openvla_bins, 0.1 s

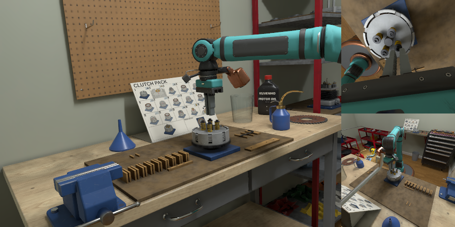R 147 -6 1061, 8 98 18, -44 -12 89, 9. Camera 361, -8 -98 -19

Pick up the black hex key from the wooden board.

134 128 132 122 99 120 22
